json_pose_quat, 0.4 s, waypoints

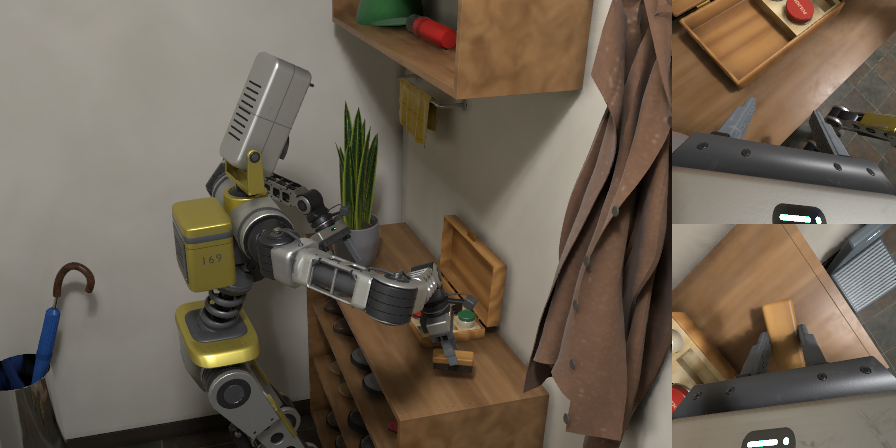R 426 -324 70, 29 -18 -94, -53 -85 -1, 39. L 359 142 95, 34 -55 -76, -88 -48 -4, 75. Base. Camera -353 -1560 1054, 34 85 -41, 93 -37 -1
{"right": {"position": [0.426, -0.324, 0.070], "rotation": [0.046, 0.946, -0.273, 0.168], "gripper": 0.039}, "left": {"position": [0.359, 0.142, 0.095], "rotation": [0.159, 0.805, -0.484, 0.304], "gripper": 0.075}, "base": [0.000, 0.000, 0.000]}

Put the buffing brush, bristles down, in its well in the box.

{"right": {"position": [0.450, -0.250, 0.101], "rotation": [0.029, 0.967, -0.184, 0.172], "gripper": 0.028}, "left": {"rotation": [0.160, 0.806, -0.483, 0.303]}}
